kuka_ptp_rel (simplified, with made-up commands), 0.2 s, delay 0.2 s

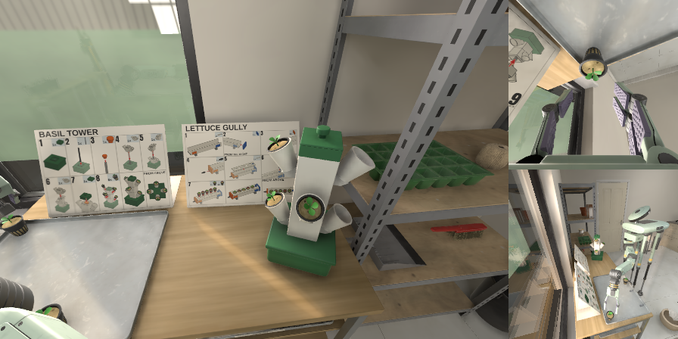R joints -58 93 80 37 113 64 151, 873 553 920, 42 45 -79, -73 69 0, 68. Torso joints 618. Base. Head -18 36. Camera 239 -27 1364, 77 -25 -59, -31 -95 0

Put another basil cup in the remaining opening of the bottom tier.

PTP_REL {A1 -0.62, A2 -1.76, A3 1.05, A4 1.37, A5 0.91, A6 -1.63, A7 -1.46}
